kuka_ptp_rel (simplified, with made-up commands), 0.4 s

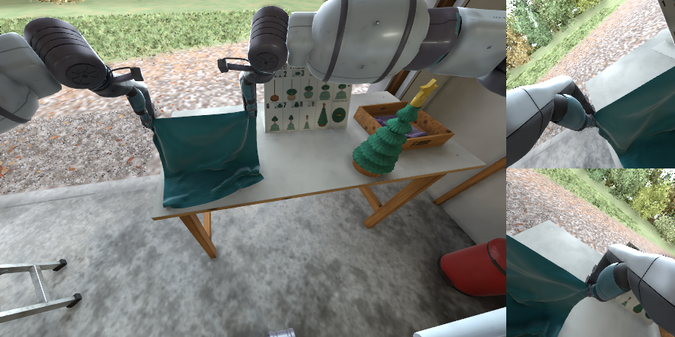R joints 128 45 -96 114 61 -75 75, 741 -100 231, -1 0 -100, 100 0 -1, 0, tips 19 50 154, 30 60 154, 5 64 154. L joints 119 58 -86 115 60 -74 60, 745 227 227, 0 1 -100, -100 1 0, 0, tips 20 -52 154, 31 -66 156, 5 -60 153. Torso joints 417. Base. Head -10 50. Camera 218 -14 564, 63 -11 -77, -18 -98 0

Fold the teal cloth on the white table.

R: PTP_REL {A1 -3.55, A2 -4.32, A3 -2.03, A4 -11.40, A5 -1.99, A6 6.72, A7 -3.62}
L: PTP_REL {A1 -3.20, A2 -5.53, A3 -1.48, A4 -11.45, A5 -2.15, A6 5.96, A7 -3.60}
